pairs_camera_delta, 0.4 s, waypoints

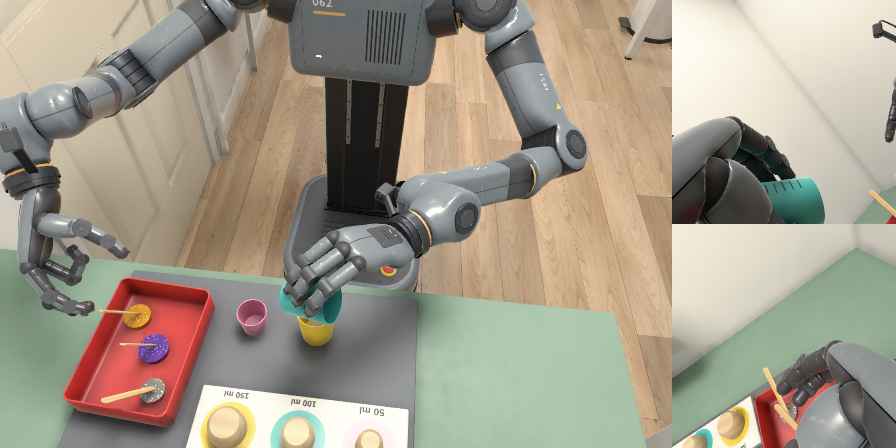R -306 70 654, 83 53 18, -52 85 -9, 66, tips 17 5 124, 27 88 125, 6 88 125, -13 40 66. L -35 86 636, -68 72 14, 43 24 87, 39, tips 17 -18 124, 26 -72 125, 6 -74 125, -15 -73 121. Camera 752, 0 -61 -79

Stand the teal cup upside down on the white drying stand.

R: position x=+109 y=-3 z=-33 rotation rx=+2.9 ry=-10.7 rz=-9.5 grip=+3 thumb thumb_x=+0 thumb_y=-1 thumb_z=+0 index index_x=+0 index_y=+1 index_z=+0 middle middle_x=+0 middle_y=+2 middle_z=+0 ring ring_x=+0 ring_y=+0 ring_z=+0 | L: position x=-1 y=+0 z=-4 rotation rx=+2.0 ry=-3.6 rz=+0.2 grip=-15 thumb thumb_x=+4 thumb_y=-43 thumb_z=-16 index index_x=-2 index_y=+23 index_z=-7 middle middle_x=+0 middle_y=+15 middle_z=-4 ring ring_x=+0 ring_y=+7 ring_z=-2
